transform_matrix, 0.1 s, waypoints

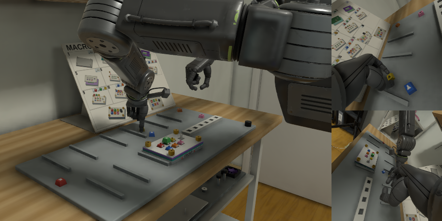R 441 -129 138, 0 0 -100, 36 93 0, 4, tips 15 27 90, 15 52 92, 6 36 62, -8 34 55, -18 33 50. L 560 -1 25, 0 0 -100, -69 73 0, 10, tips 12 -23 105, 13 -56 105, 6 -36 62, -8 -34 55, -18 -33 50. Base. Camera -41 673 361, 58 -76 -30, -79 -61 3
right matrix: -0.932 0.363 0.000 0.441 0.363 0.932 0.003 -0.129 0.001 0.003 -1.000 0.138; gripper: 0.004; thumb: 0.015 0.027 0.090; index: 0.015 0.052 0.092; middle: 0.006 0.036 0.062; ring: -0.008 0.034 0.055; little: -0.018 0.033 0.050
left matrix: -0.727 -0.686 -0.002 0.560 -0.686 0.727 0.002 -0.001 0.000 0.003 -1.000 0.025; gripper: 0.010; thumb: 0.012 -0.023 0.105; index: 0.013 -0.056 0.105; middle: 0.006 -0.036 0.062; ring: -0.008 -0.034 0.055; little: -0.018 -0.033 0.050
base: 0.000 0.000 0.000

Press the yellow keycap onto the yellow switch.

right matrix: -0.931 0.365 0.000 0.440 0.365 0.931 0.001 -0.130 0.000 0.001 -1.000 0.139; index: 0.014 0.052 0.092; middle: 0.006 0.036 0.061
left matrix: -0.724 -0.689 0.006 0.560 -0.689 0.724 -0.002 -0.001 -0.003 -0.006 -1.000 0.025; gripper: 0.009; thumb: 0.013 -0.026 0.105; index: 0.013 -0.053 0.105; little: -0.018 -0.032 0.049
